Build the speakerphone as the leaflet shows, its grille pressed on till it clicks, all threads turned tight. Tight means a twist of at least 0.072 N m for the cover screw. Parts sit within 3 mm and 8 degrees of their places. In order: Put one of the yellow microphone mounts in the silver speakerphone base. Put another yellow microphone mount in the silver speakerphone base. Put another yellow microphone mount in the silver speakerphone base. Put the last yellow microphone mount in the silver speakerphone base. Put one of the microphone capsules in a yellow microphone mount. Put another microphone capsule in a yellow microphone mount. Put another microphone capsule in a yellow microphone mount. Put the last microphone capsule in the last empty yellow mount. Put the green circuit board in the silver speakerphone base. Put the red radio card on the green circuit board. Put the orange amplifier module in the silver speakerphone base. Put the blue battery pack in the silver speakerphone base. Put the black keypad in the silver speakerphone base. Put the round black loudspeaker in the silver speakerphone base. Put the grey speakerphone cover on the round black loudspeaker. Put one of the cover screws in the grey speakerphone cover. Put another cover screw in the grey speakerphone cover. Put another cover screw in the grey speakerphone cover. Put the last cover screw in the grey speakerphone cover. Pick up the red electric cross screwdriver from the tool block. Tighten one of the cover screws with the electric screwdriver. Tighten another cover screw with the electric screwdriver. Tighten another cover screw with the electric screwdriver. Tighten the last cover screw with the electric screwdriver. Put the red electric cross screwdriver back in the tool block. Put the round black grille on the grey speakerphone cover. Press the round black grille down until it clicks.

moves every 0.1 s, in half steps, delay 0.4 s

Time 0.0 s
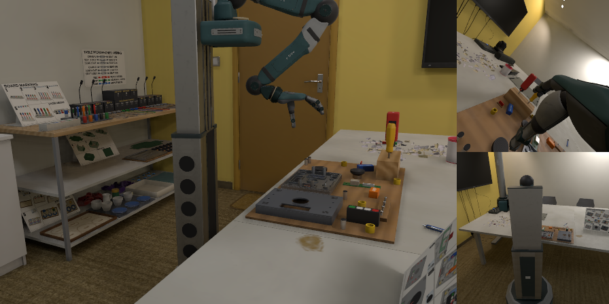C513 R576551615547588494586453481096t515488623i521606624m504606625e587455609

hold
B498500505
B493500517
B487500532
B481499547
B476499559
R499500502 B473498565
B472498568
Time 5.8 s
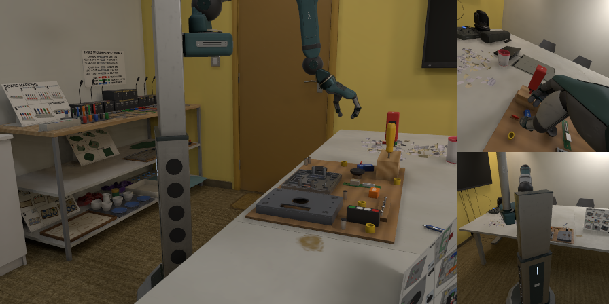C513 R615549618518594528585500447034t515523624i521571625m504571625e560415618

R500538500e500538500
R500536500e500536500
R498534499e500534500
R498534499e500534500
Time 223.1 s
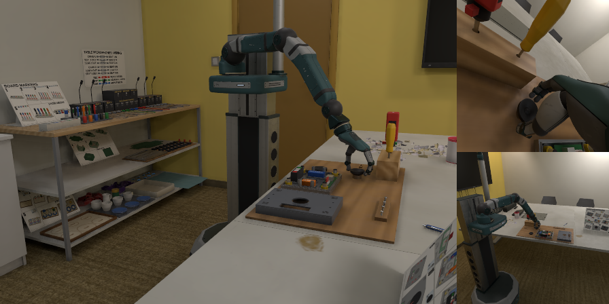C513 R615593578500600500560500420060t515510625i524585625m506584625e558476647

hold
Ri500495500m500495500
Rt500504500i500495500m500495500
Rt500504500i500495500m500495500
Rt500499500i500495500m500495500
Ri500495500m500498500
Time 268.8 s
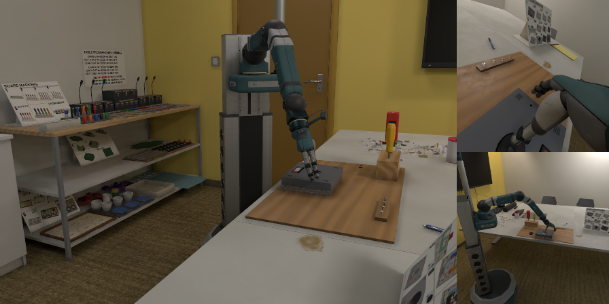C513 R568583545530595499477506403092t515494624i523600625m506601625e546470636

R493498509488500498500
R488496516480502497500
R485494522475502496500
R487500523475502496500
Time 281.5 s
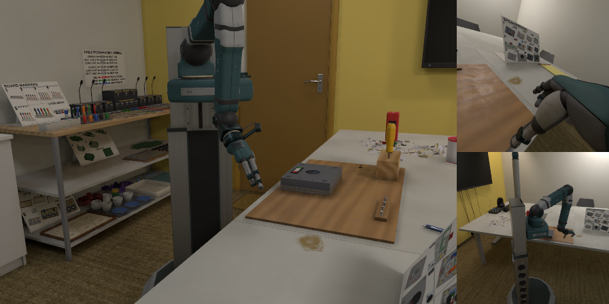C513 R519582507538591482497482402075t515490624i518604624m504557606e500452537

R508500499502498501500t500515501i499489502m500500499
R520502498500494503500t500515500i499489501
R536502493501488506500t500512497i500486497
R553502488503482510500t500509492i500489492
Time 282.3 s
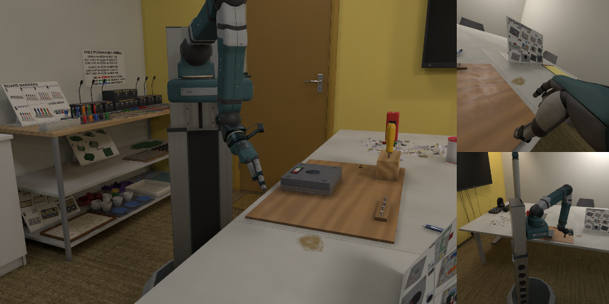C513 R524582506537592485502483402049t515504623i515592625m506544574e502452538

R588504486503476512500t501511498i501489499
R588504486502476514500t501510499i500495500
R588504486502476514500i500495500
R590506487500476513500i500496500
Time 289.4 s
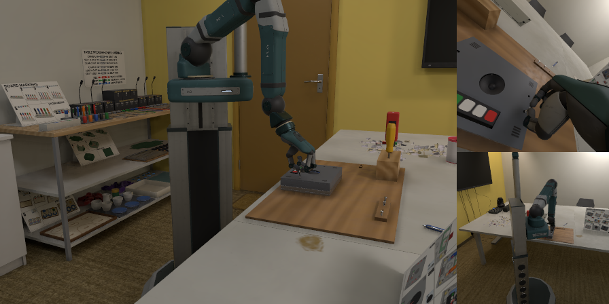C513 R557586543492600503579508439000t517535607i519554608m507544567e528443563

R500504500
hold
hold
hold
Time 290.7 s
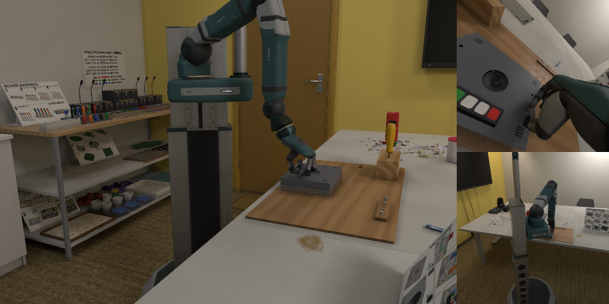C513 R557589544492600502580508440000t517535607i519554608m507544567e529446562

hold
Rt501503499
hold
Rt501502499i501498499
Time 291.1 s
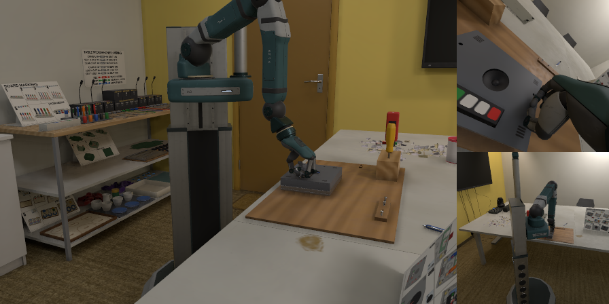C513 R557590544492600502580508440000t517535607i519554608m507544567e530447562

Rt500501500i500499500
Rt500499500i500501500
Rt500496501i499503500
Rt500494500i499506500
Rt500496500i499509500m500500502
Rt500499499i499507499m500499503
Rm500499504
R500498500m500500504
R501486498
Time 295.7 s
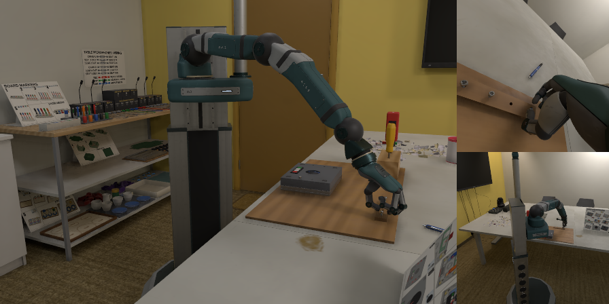C513 R601597485496600504570505429008t517531606i518564608m507543574e531488550

Ri500495500
Ri500495500
Rt500496500i500495500
Ri500495500
Rt500500499i500499499
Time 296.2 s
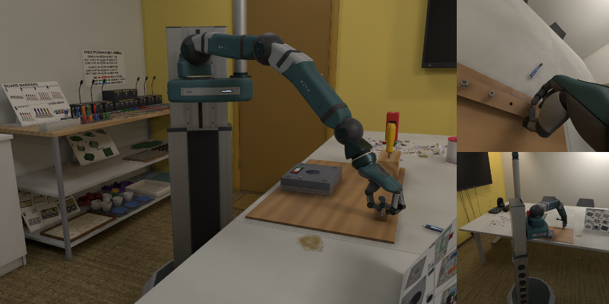C513 R601597485496600504570505429001t517535606i518559608m507543574e531488550

Rt501504499i501498498m500500498
Rt500504500i500498500m500500501
Rt500499500i500499500
Rt500501499i500498499m499500500
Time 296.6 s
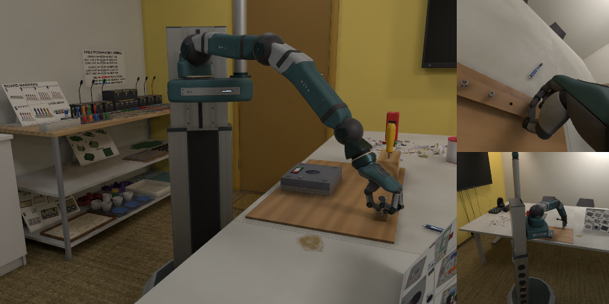C513 R601597485496600504570505429001t517532606i519553608m507543574e531488550

R500496500t501502498i501498498m500500497
R500490500t501503499i501497499
R500484500t500503499m500500497
R500482500m500500497
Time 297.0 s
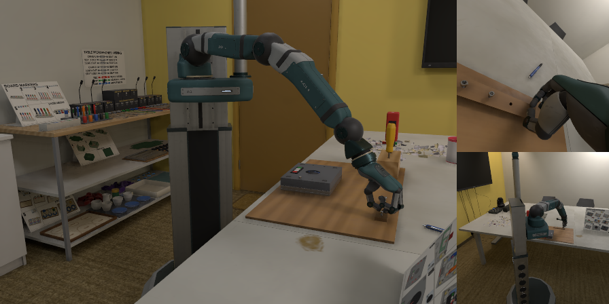C513 R601597485496600504570505429000t517534606i519553608m507543574e531488550

R495482506i500497498m500500497
R487480520m500500497
R473476540500498500500
R460474563
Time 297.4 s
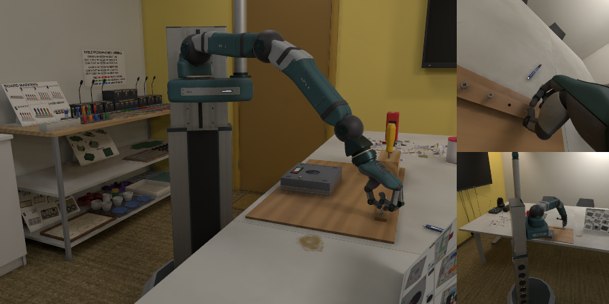C513 R601595485496600504570505429000t518534606i520553608m506543570e531486550

R451476578502498501500
R444480586502496501500
R445482589502496501500
R445484592502496501500
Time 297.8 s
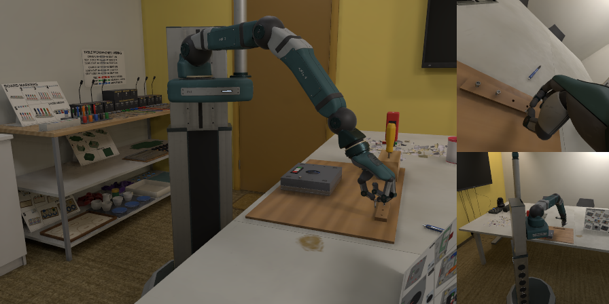C513 R596590491497600503571505430000t518534607i519553608m506543567e531476550

R444484591502494501500
R444484591502494501500
R447486586502494501500
R452490580502494501500
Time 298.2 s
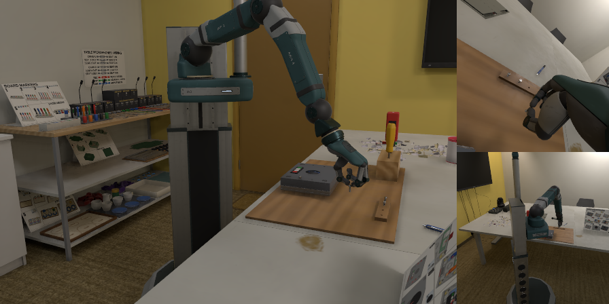C513 R584586510497600503573505431000t518534607i519553608m506543567e530458555

R459498567503496502500
R469506552503496502500
R480512535
R492516517
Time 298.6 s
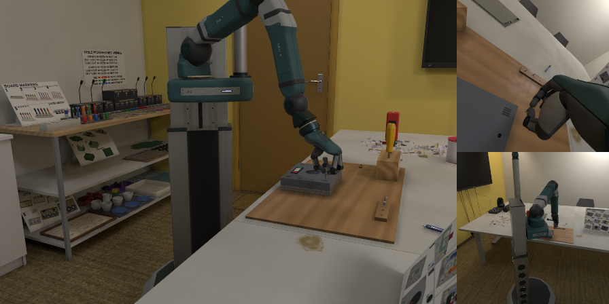C513 R572582529497600503576505435000t518534607i519553608m506543567e528446561

R498514506
R500508503
hold
R500500500
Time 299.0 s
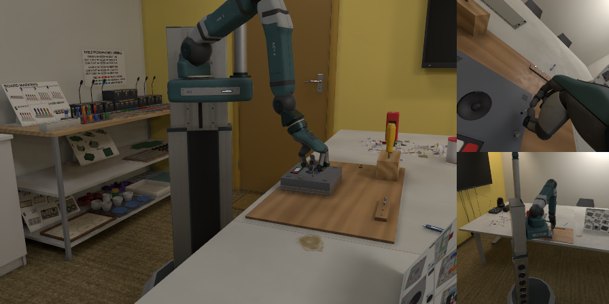C513 R566584539496600504577506437000t518534607i519553608m506543567e529443564

hold
R500500500498494503500
R502500501496482512500
R503500500496480512500
R501502498498490506500
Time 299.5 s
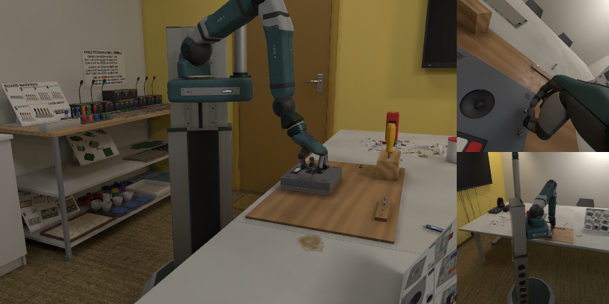C513 R566585539496600505577506437000t518534607i519553608m506543567e529445563

R500504500
R500506500
R500506500
R500504500
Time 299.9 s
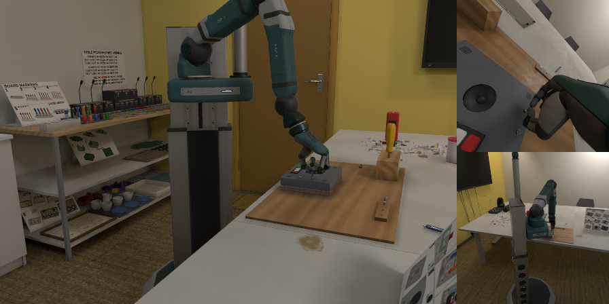C513 R566585539489599501582509444000t518534607i519553608m506543567e530445564

R500502500
hold
hold
hold
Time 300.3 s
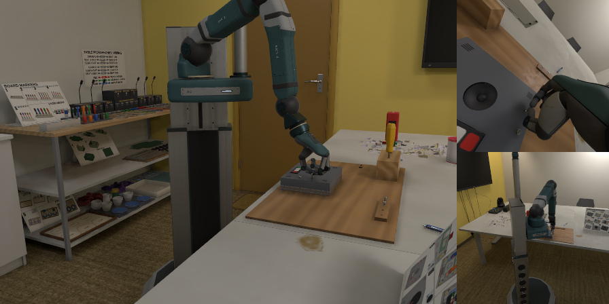C513 R566587539489599501583510445000t518534607i519553608m506543567e530446564

R499502502
R499506502
R500506500
R500506500
R500508500
R500508500
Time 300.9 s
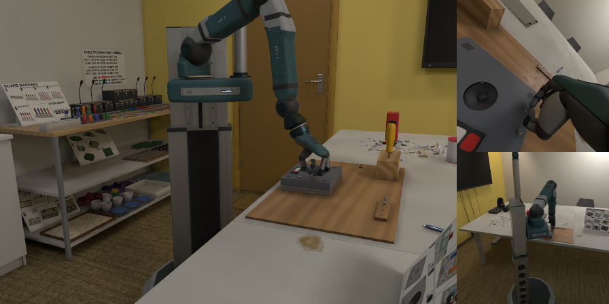C513 R566587539489599501583510445000t518534607i519553608m506543567e530446564

R500506500
R500504500
Rm500501499
Rm500501500
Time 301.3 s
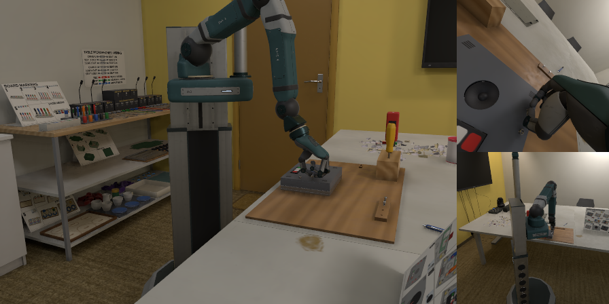C513 R566589539489599501583510445000t518534607i519553608m506543567e531448563

hold
Rm500500501
Rt500502499i500497499
Rt500501500i500499500
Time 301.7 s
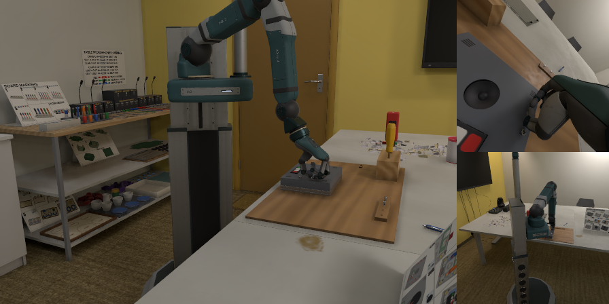C513 R566590539489599501583510445000t517534607i519554608m506544567e531448563

Rt500499500i500501500m500500499
Rt500497500i500503500
Rt500494500i499506500
Rt500497500i499509500m500500502
Rm500501504
Rm500500506
R500498500m500500505
R501486498m500499504
R505476494
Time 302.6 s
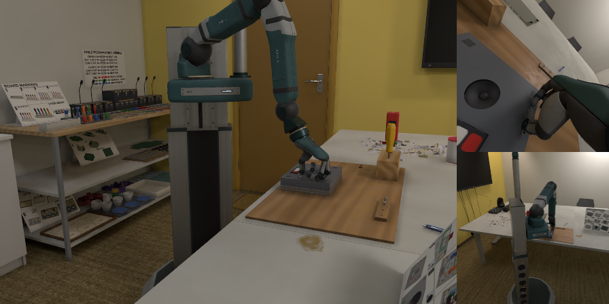C513 R566590539489599501583510445007t517530607i518559608m507544567e531448563

R522478479501502498500
R541486461501504498500
R559494445500506497500
R571500436501506496500
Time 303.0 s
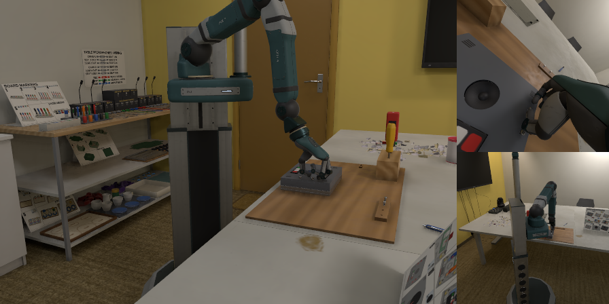C513 R566589539489599501583510445008t517531607i518564608m507544573e531447563

R575504432501506496500
R576504430501506496500
R574506429499506494500
R573508430
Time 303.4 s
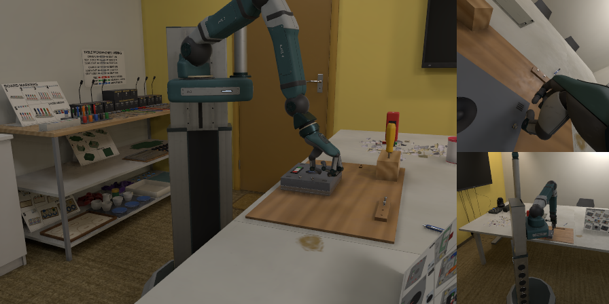C513 R575585531490600502581509443008t517531607i518564608m507543574e531448563

R568508437498504496500
R559510445499506494500
R546512455
R535514466500502497500
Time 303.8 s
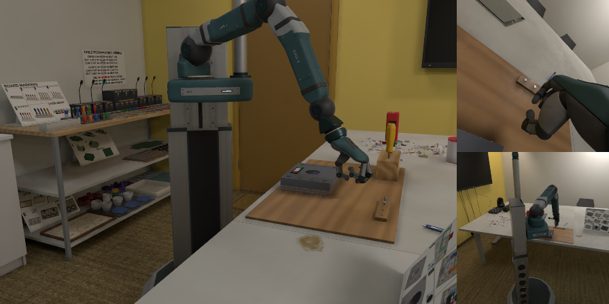C513 R592587516493600503579508439008t517531607i518564608m507543574e533458559

R522516479
R509516489
R501510496
hold
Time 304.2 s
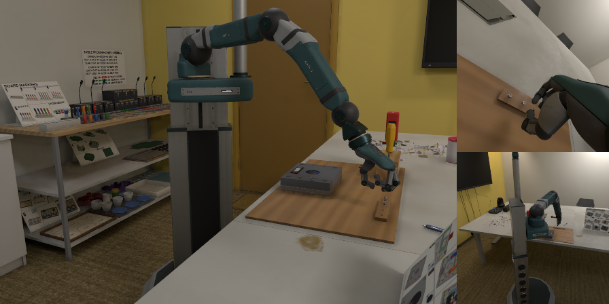C513 R605589504495600504577506437008t517531607i518564608m507543574e536471557

hold
R504504508
R509510515500498500500
R507518511
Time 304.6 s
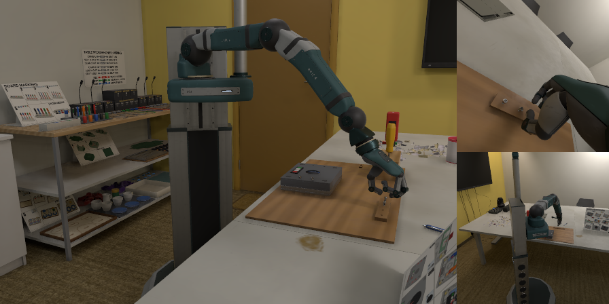C513 R608592501496600504577506436008t517531607i518564608m507543574e536478556

R503522505
R500520503
R500514503
R502506501498500499500
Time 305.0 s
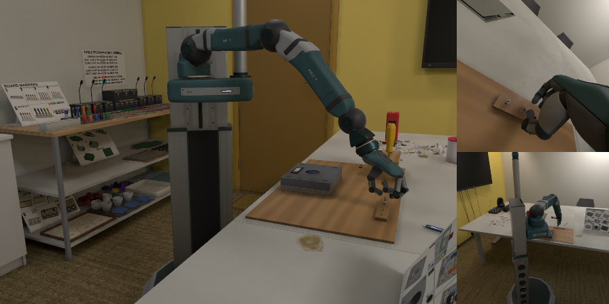C513 R609593502496600504577505437008t517531607i518564608m507543574e537479556

R500502500
hold
hold
Rt500505500i500494500
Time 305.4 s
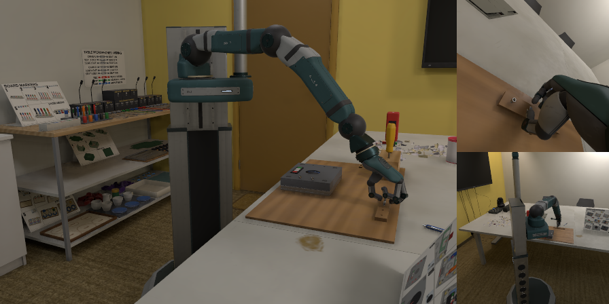C513 R609597503496600504577506437008t517531607i518564608m507543574e537482557

hold
hold
Ri501494500
Ri501494500
Rt500501500i501494499
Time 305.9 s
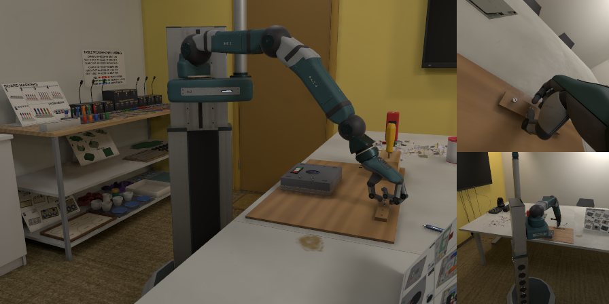C513 R610597503496600503578505437007t517531607i518563608m507543574e537483557

Rt500499499i500499498
Rt501501498i501498498m500500498
R500500500i500498498m500500497
R500494500t500503499m500500497
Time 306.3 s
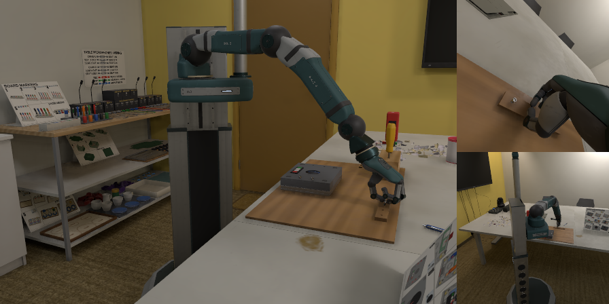C513 R610597503496600503578505437000t517535607i519555609m507543574e537483557

R500486500t500502499m500500497
R500482500m500500497
R499482502
R494482513500498500500
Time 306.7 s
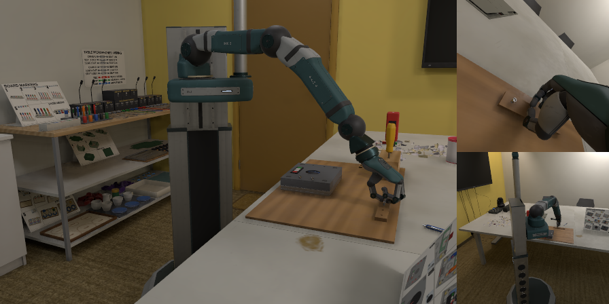C513 R610597503496600503578505437000t518535606i519554608m507543572e537482557

R492480529
R485480552502494501500
R478480572502492501500
R473482586500492500500
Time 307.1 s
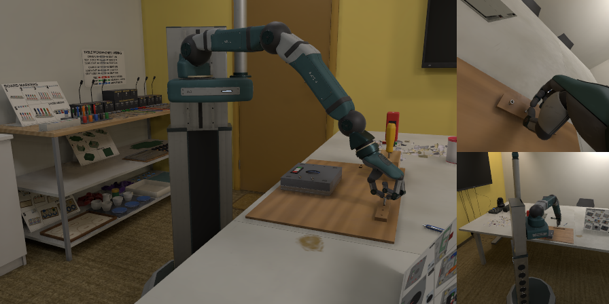C513 R609594503496600503578505437000t518535606i519554608m507543569e537479557

R471484592500490500500
R471486594502488501500
R473488596502488501500
R473488596502488501500m500501499
